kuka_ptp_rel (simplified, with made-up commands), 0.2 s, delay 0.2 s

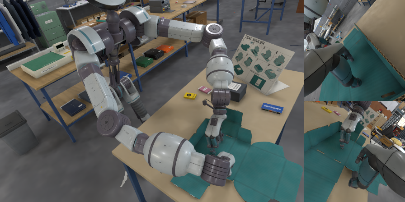R joints 80 25 -52 47 94 -81 -83, 849 -184 857, 0 5 -100, -4 100 5, 22, tips 24 30 128, 25 91 135, 8 55 93. L joints 96 31 -104 87 85 -30 -34, 741 -24 823, 26 2 -96, -10 100 0, 51, tips 21 -9 153, 21 -108 154, 9 -54 93. Torso joints 505. Base. Camera 1049 -662 1673, -61 52 -60, 73 67 -17

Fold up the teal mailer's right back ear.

R: PTP_REL {A1 0.90, A2 1.04, A3 0.28, A4 2.60, A5 0.00, A6 -0.25, A7 1.64}
R: GRIP(30.1)
R: SET_thumb({thumb_x 0.3, thumb_y -1.2, thumb_z 1.2})
L: PTP_REL {A1 1.67, A2 0.63, A3 0.27, A4 1.58, A5 -1.17, A6 -0.57, A7 1.64}
L: GRIP(36.5)
SET_torso({t1 -9.6})
